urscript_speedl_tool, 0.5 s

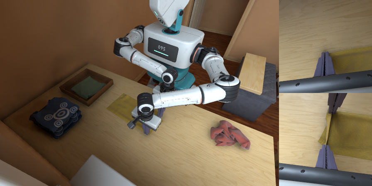R 119 668 491, -8 99 -11, -82 0 58, 2. L 38 670 382, 6 99 9, -82 0 58, 2. Base. Camera 690, 0 71 70, 100 0 0

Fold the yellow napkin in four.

speedl(in_tool([0.009, 0.025, 0.001, 0.00, 0.01, 0.06]), a=5) # right
rq_move(255) # right
speedl(in_tool([0.008, 0.034, -0.001, 0.01, 0.00, 0.07]), a=5) # left
rq_move(254) # left
set_base([0.000, 0.000, 0.105])
